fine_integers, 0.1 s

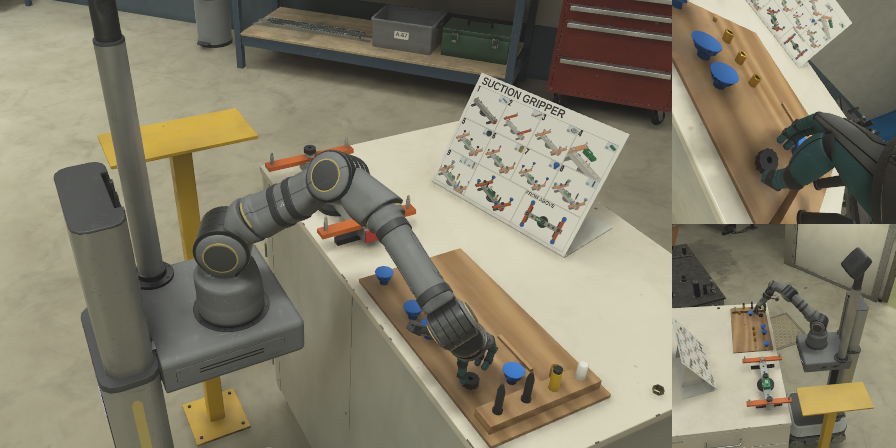R 388 -355 950, 0 0 -100, 94 34 0, 40, tips 12 13 104, 20 65 105, 5 66 106. Base. Camera -215 -1050 1885, 35 74 -57, 90 -43 1
38752,-35459,95003,-18072,-25657,-21,4041,1236,1276,10435,1969,6545,10538,518,6608,10570,0,0,0

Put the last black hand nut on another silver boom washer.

38723,-35470,94375,-18074,-25654,-21,4049,1248,1248,10437,1968,6564,10540,515,6614,10566,-4,5,1
